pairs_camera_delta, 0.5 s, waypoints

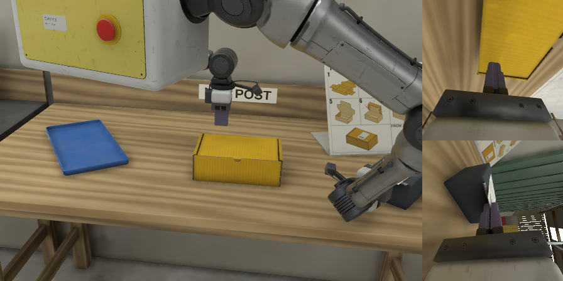R 429 97 1103, 69 -22 69, 7 -93 -36, 0. L 30 -57 1287, -2 91 41, -11 40 -91, 0. Base. Camera 608, 2 -91 -41

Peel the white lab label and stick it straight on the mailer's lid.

R: position x=-26 y=-58 z=-30 rotation rx=-0.3 ry=-2.0 rz=-0.6 grip=-1 | L: position x=+0 y=+0 z=+0 rotation rx=+0.0 ry=+0.0 rz=+0.1 | base forward=+0 left=+0 turn_left=+0.0
